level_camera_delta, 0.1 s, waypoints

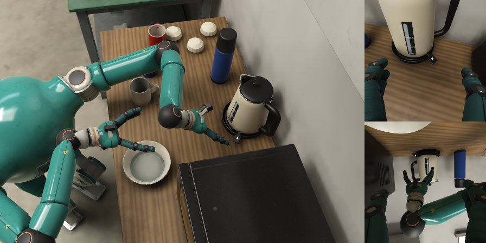R -98 949 536, 90 28 33, -35 1 94, 126, tips 0 -75 146, 12 74 147, -12 74 146. L 151 1002 590, 69 66 28, 38 -1 -92, 126, tips 0 75 146, 12 -73 147, -12 -73 147. Camera 1145, 3 86 51, 100 -3 0

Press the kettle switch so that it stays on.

R500500500500500499500t500500500i500500500m500500500 L477488501500499501500t500501500i500499500m500499500
